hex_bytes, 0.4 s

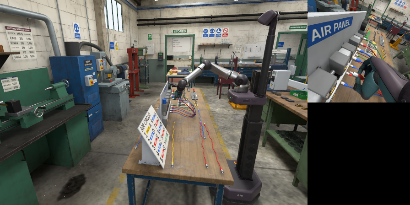R 207 507 1649, -28 96 5, 17 0 99, 2, tips 18 34 107, 19 55 109, 7 46 63, -10 43 56, -22 42 51. Base. Camera 709, -1 31 95, 100 2 0

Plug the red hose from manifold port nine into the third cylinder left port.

88880B82780C7FB7CFFFF800800800800800800800800800800800800800800800800800800
